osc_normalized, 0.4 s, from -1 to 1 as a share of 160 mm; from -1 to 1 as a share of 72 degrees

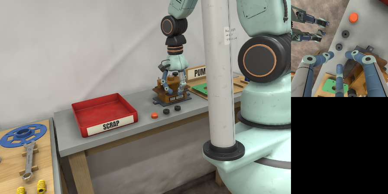R 306 82 85, -1 0 -100, 100 -9 -1, 33, tips 0 -24 147, 22 12 146, -21 13 146. Base. Camera -411 515 408, 86 -35 -38, -41 -91 -9

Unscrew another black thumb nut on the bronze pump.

[0.182, -0.100, 0.329, -0.007, -0.006, -0.435, 0.53, 0.000, 0.000, 0.000, 0.000, 0.000, 0.000, 0.000, 0.000, 0.000, 0.000, 0.000, 0.000]
